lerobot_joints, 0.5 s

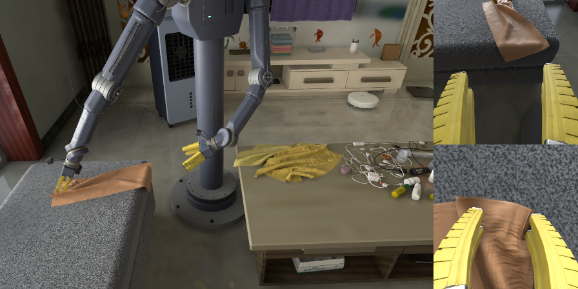R joints -3 42 -127 18 12 2 51, -119 -796 435, -25 -43 -87, -87 50 0, 66. L joints 22 -5 -90 51 -82 44 -118, 180 -278 549, -44 -76 -47, -87 50 0, 100. Camera 1270 -849 1455, -68 48 -56, 58 82 -1
{"right_j1.pos": -3.2, "right_j2.pos": 42.0, "right_j3.pos": -126.8, "right_j4.pos": 18.2, "right_j5.pos": 11.7, "right_j6.pos": 1.5, "right_j7.pos": 50.8, "right_grip.pos": 60, "left_j1.pos": 21.9, "left_j2.pos": -4.9, "left_j3.pos": -90.3, "left_j4.pos": 50.7, "left_j5.pos": -81.8, "left_j6.pos": 44.1, "left_j7.pos": -117.9, "left_grip.pos": 91}

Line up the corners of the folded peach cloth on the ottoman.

{"right_j1.pos": -3.7, "right_j2.pos": 40.9, "right_j3.pos": -128.5, "right_j4.pos": 16.4, "right_j5.pos": 12.3, "right_j6.pos": 2.6, "right_j7.pos": 51.9, "right_grip.pos": 48, "left_j1.pos": 21.9, "left_j2.pos": -4.9, "left_j3.pos": -90.3, "left_j4.pos": 50.6, "left_j5.pos": -81.8, "left_j6.pos": 44.1, "left_j7.pos": -117.9, "left_grip.pos": 91}
